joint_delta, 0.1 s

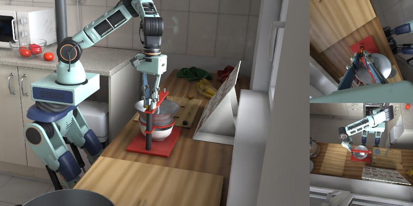R joints -21 53 -80 95 52 79 38, 473 -240 207, 0 -1 -100, -97 26 0, 17. Torso joints 346. Base. Camera 793 -1444 663, -23 91 -34, 97 26 3

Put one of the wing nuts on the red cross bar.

R493528470502527520713490 B500500500
